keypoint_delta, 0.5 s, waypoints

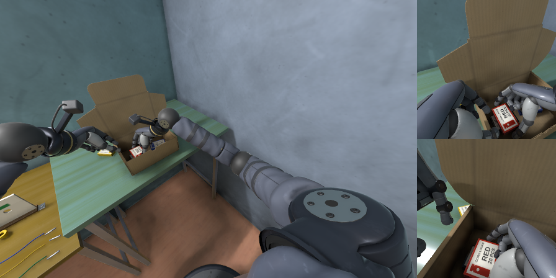R -291 412 405, -39 85 -36, -68 0 73, 53, tips 15 1 124, 15 93 126, 6 43 74, -10 41 65, -21 38 59. L -317 324 345, 43 84 33, 60 0 -80, 15, tips 15 -26 125, 15 -68 126, 6 -43 74, -10 -40 66, -21 -39 59. Base. Camera 445, 0 65 76, 100 0 0

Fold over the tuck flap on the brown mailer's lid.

R500469500504500496498500502t500502500i500499500m500500500r500499501l500500500 L500499501497502501503502495t500500500i500500500m500500499r500500500l501500500 B500500500
